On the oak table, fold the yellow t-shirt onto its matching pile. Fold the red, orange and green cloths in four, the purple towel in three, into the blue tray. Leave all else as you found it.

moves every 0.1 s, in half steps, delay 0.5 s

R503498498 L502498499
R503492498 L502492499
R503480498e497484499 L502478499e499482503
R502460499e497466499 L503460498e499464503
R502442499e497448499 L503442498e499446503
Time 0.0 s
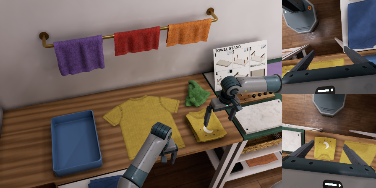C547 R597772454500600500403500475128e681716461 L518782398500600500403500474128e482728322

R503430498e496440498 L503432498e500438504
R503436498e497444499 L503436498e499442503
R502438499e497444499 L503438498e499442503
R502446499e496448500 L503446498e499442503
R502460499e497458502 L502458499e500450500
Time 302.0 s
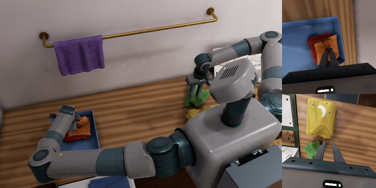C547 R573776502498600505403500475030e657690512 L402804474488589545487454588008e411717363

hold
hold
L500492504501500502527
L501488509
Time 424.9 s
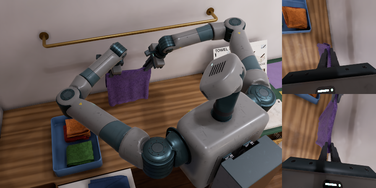C547 R503750534461587531477458588012e613681527 L454751521476590537476458588012e427698423

R514558451503500501500 L512558452
R515556448 L515556448501500502500
R515556448 L516556447
R514554447503500501500 L514556447503500501500
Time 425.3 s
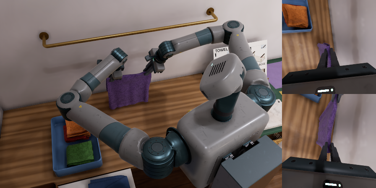C547 R504759532461587531477458588012e612686527 L455759519476590537476458587012e426703422

R514554447 L514554447
R514554444503500501500e485544498 L515554445503500501500
R515552445503500501500e485542498 L515554445503500501500e486530466
R515552445503500501500e483544496 L517552444e490532469
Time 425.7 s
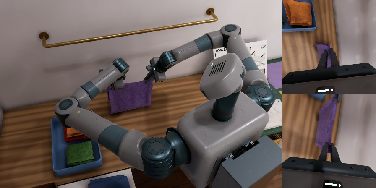C547 R506769525461586532477457587012e611691527 L456769512476590537477457587012e424709417

R515550445504500502500e482546495 L515552445503500501500e489530467
R517552444 L517552444503500501500e491534468
R516552443504500502500 L517552444e493538467
R517552444 L514552444503500501500e495540465
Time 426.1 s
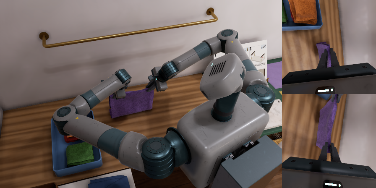C547 R508778517461586533477456587012e609698527 L459778504475589538477456587012e422715412

R515552445504500500500 L514552444503500501500e496540464
R515552445 L515552445504500502500e497540466
R514552444504500500500 L517552444504500502500e496538464
R517552444504500502500 L517552444
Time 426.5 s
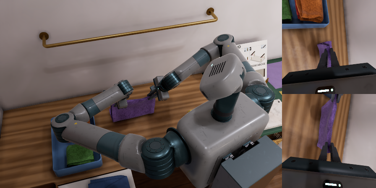C547 R510786509461585535478454586012e607705526 L461786496475588540477454586012e420720407

R517552444504500502500 L517550444504500500500
R516550443 L515550445
R516552443503500501500 L516550443503500501500
R514550444503500501500 L517552444503500501500
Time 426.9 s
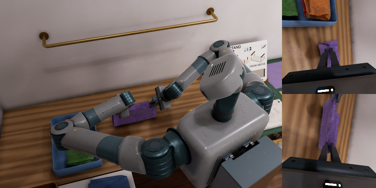C547 R512795500460584536478453585012e603714525 L463795487475587541477453585012e419726401

R515550445503500501500 L517552444504500502500
R515550445503500501500e475552476 L514552444
R515552441503500501500e442516482 L517550444
R514550444e395466488 L516548447503500501500
